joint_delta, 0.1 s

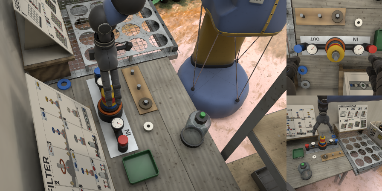R joints -19 136 -1 82 -70 46 85, 663 -770 218, 0 0 -100, 97 23 0, 152, tips 0 -92 176, 15 90 178, -15 90 178. Torso joints 455. Base. Camera 1249 -737 981, -56 9 -82, 7 100 7

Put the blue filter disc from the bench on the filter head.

R531501469499493506488500t500500500i500500500m500500500 T499 B500500500
